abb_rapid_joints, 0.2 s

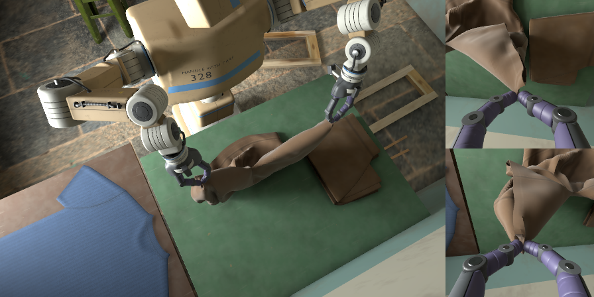R joints 141 34 -106 100 -78 28 69, 441 -222 332, 34 17 -93, -3 99 17, 0, tips 0 -3 145, 0 12 146. L joints 146 34 -114 101 -71 31 70, 442 229 332, 34 -17 -93, 3 99 -17, 0, tips 0 6 147, 0 -11 148. Torso joints 455. Base. Camera 635 -254 1159, -29 15 -94, 44 90 1
T_ROB_R: MoveAbsJ [141.5,34.4,-105.6,100.0,-77.9,28.0,68.8], vmax, fine, tool0;
T_ROB_R: g_MoveTo 0.0;
T_ROB_R: Set_thumb [0.0,-3.5,145.3];
T_ROB_R: Set_index [0.0,11.8,146.5];
T_ROB_L: MoveAbsJ [146.3,34.3,-113.7,101.2,-71.5,30.5,69.5], vmax, fine, tool0;
T_ROB_L: g_MoveTo 0.0;
T_ROB_L: Set_thumb [0.0,5.7,146.8];
T_ROB_L: Set_index [0.0,-10.7,148.2];
Set_torso [454.6];
Set_base [0.0,0.0,0.0];

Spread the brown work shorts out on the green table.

T_ROB_R: MoveAbsJ [141.8,34.1,-105.5,99.5,-78.2,28.3,68.6], vmax, fine, tool0;
T_ROB_R: Set_thumb [0.0,19.2,130.6];
T_ROB_R: Set_index [0.0,-25.5,123.8];
T_ROB_L: MoveAbsJ [146.6,34.0,-113.6,100.7,-71.8,31.0,69.2], vmax, fine, tool0;
T_ROB_L: Set_thumb [0.0,-8.5,139.7];
T_ROB_L: Set_index [0.0,12.3,137.1];
Set_torso [451.4];
Set_base [0.1,0.0,0.0];
